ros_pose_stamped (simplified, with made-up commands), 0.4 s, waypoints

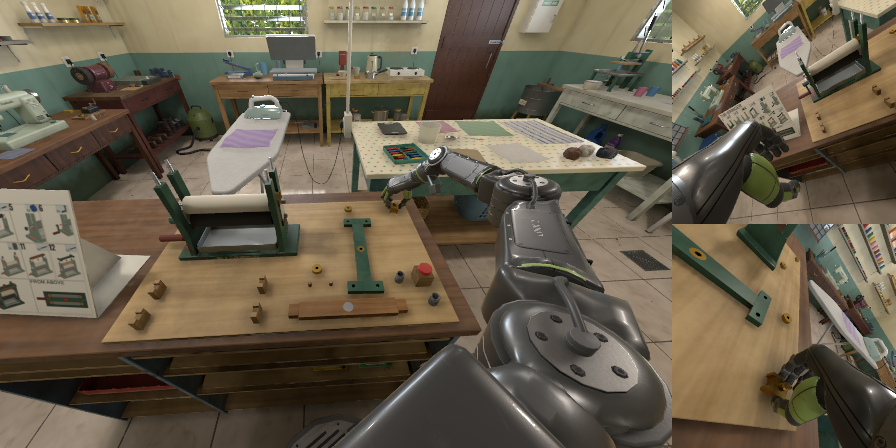R 523 -581 32, 12 -12 -99, 71 70 0, 22, tips 15 29 124, 21 66 125, 4 67 125, -13 62 122, -28 64 109. L 353 328 343, 0 0 -100, -97 26 0, 44, tips 15 -18 124, 21 -76 126, 4 -77 125, -13 -77 122, -28 -79 109. Base. Head -33 42. Camera 92 -46 528, 62 -40 -67, -54 -84 0
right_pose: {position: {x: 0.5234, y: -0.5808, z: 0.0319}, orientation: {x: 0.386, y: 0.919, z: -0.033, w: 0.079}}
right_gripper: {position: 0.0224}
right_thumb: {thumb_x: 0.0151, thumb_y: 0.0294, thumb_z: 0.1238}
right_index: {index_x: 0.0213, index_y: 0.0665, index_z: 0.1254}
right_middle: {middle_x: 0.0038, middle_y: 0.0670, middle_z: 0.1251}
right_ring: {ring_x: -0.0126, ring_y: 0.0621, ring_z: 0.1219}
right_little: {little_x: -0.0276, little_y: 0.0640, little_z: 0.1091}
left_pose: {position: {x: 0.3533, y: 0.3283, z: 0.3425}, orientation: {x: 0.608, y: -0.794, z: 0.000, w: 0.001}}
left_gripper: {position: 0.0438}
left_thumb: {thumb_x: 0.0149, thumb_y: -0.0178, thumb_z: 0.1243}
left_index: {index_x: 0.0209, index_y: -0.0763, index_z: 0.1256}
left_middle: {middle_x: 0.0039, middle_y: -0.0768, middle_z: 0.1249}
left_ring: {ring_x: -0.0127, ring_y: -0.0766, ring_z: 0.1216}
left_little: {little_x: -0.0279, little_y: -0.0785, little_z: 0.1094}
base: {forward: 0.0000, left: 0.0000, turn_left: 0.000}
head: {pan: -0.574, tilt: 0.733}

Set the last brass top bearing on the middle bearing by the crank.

right_pose: {position: {x: 0.5247, y: -0.5761, z: 0.0536}, orientation: {x: 0.382, y: 0.920, z: -0.033, w: 0.078}}
right_gripper: {position: 0.0071}
right_thumb: {thumb_x: 0.0161, thumb_y: 0.0457, thumb_z: 0.1187}
right_index: {index_x: 0.0209, index_y: 0.0557, index_z: 0.1223}
right_middle: {middle_x: 0.0041, middle_y: 0.0611, middle_z: 0.1231}
right_ring: {ring_x: -0.0126, ring_y: 0.0628, ring_z: 0.1219}
right_little: {little_x: -0.0278, little_y: 0.0646, little_z: 0.1091}
left_pose: {position: {x: 0.3535, y: 0.3278, z: 0.3426}, orientation: {x: 0.608, y: -0.794, z: 0.001, w: 0.002}}
left_thumb: {thumb_x: 0.0150, thumb_y: -0.0176, thumb_z: 0.1243}
left_ring: {ring_x: -0.0126, ring_y: -0.0767, ring_z: 0.1216}
left_little: {little_x: -0.0279, little_y: -0.0787, little_z: 0.1094}
base: {forward: 0.0000, left: -0.0001, turn_left: 0.000}
